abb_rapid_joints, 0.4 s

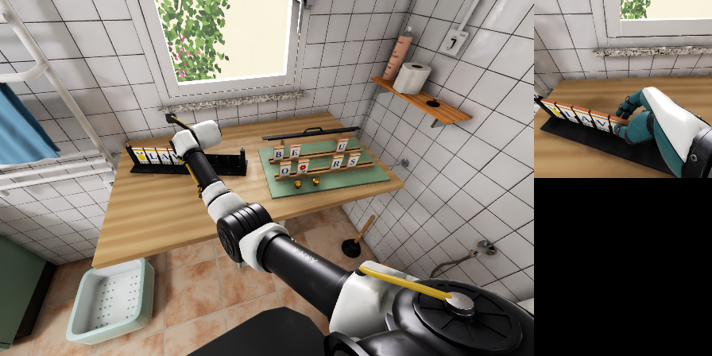R joints 56 -13 50 -9 -52 51, 765 -59 85, 31 51 -80, 87 -49 2, 14, tips 15 32 125, 24 61 126, 7 61 125, -10 41 61, -22 40 55. Torso joints 328. Base. Camera 91 -39 570, 62 -33 -72, -45 -89 2
MoveAbsJ [56.0,-13.3,49.8,-8.8,-52.4,50.6], vmax, fine, tool0;
g_MoveTo 14.2;
Set_thumb [14.7,32.0,124.9];
Set_index [24.0,61.5,125.8];
Set_middle [6.6,60.9,125.5];
Set_ring [-10.2,41.0,60.6];
Set_little [-21.7,39.9,54.6];
Set_torso [328.1];
Set_base [0.0,0.0,0.0];

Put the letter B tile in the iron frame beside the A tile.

MoveAbsJ [55.8,-13.3,50.5,-8.7,-52.9,50.4], vmax, fine, tool0;
g_MoveTo 13.9;
Set_thumb [14.8,31.4,124.9];
Set_index [24.1,60.9,125.8];
Set_middle [6.8,60.6,125.6];
Set_ring [-10.2,40.0,65.6];
Set_little [-21.8,39.7,58.8];
Set_base [-0.1,0.1,0.0];
